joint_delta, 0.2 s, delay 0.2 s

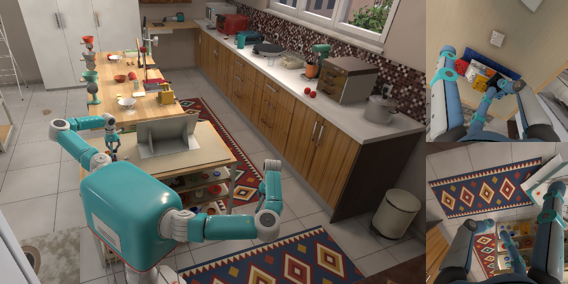R joints 74 78 -54 92 -83 100 119, 480 -393 200, 1 1 -100, -7 100 1, 17, tips 0 -16 123, 95 0 110, 0 15 123, -96 0 108. L joints 92 118 -100 108 -77 76 -38, 311 597 130, 1 1 -100, 73 -68 0, 7, tips 0 10 123, 85 0 117, 0 -11 124, -84 0 117. Torso joints 343. Base. Camera -467 -779 1202, 66 50 -56, 63 -78 4

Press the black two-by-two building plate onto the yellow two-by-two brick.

R500500500499500500500500t500499499i502500498m500500499r500500500 L475533503464509502575493t500495498i501500500m500507497r499500500 B500500500
